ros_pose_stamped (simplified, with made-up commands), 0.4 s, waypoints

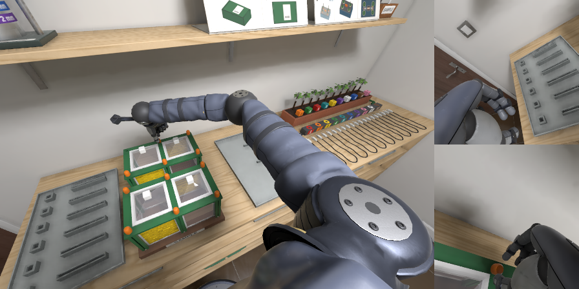R 709 -183 215, 2 -1 -100, 87 -49 2, 13, tips 15 27 124, 15 66 125, 6 44 74, -10 40 66, -22 39 59. L 420 369 351, 0 0 -100, -100 0 0, 18, tips 15 -30 124, 24 -63 125, 6 -64 126, -10 -40 66, -22 -39 59. Base. Head -38 44. Camera 115 -51 690, 57 -45 -69, -62 -78 0
right_pose: {position: {x: 0.7092, y: -0.1827, z: 0.2145}, orientation: {x: 0.862, y: 0.506, z: 0.006, w: 0.010}}
right_gripper: {position: 0.0129}
right_thumb: {thumb_x: 0.0154, thumb_y: 0.0269, thumb_z: 0.1239}
right_index: {index_x: 0.0153, index_y: 0.0659, index_z: 0.1255}
right_middle: {middle_x: 0.0063, middle_y: 0.0436, middle_z: 0.0744}
right_ring: {ring_x: -0.0096, ring_y: 0.0403, ring_z: 0.0661}
right_little: {little_x: -0.0217, little_y: 0.0391, little_z: 0.0591}
left_pose: {position: {x: 0.4204, y: 0.3694, z: 0.3511}, orientation: {x: 0.708, y: -0.706, z: 0.001, w: 0.001}}
left_gripper: {position: 0.0181}
left_thumb: {thumb_x: 0.0152, thumb_y: -0.0305, thumb_z: 0.1243}
left_index: {index_x: 0.0238, index_y: -0.0632, index_z: 0.1253}
left_middle: {middle_x: 0.0064, middle_y: -0.0639, middle_z: 0.1257}
left_ring: {ring_x: -0.0099, ring_y: -0.0402, ring_z: 0.0658}
left_little: {little_x: -0.0215, little_y: -0.0395, little_z: 0.0592}
base: {forward: 0.0000, left: 0.0000, turn_left: 0.000}
head: {pan: -0.672, tilt: 0.762}

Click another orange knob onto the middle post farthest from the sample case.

right_pose: {position: {x: 0.7094, y: -0.1826, z: 0.2034}, orientation: {x: 0.862, y: 0.507, z: 0.007, w: 0.011}}
right_gripper: {position: 0.0050}
right_thumb: {thumb_x: 0.0155, thumb_y: 0.0319, thumb_z: 0.1239}
right_index: {index_x: 0.0156, index_y: 0.0590, index_z: 0.1245}
right_middle: {middle_x: 0.0062, middle_y: 0.0431, middle_z: 0.0741}
right_ring: {ring_x: -0.0096, ring_y: 0.0403, ring_z: 0.0662}
right_little: {little_x: -0.0216, little_y: 0.0391, little_z: 0.0591}
left_pose: {position: {x: 0.4199, y: 0.3697, z: 0.3510}, orientation: {x: 0.708, y: -0.706, z: 0.001, w: 0.001}}
left_thumb: {thumb_x: 0.0152, thumb_y: -0.0301, thumb_z: 0.1243}
left_index: {index_x: 0.0238, index_y: -0.0633, index_z: 0.1253}
left_middle: {middle_x: 0.0064, middle_y: -0.0647, middle_z: 0.1252}
left_ring: {ring_x: -0.0100, ring_y: -0.0408, ring_z: 0.0650}
left_little: {little_x: -0.0213, little_y: -0.0395, little_z: 0.0589}
head: {pan: -0.670, tilt: 0.762}
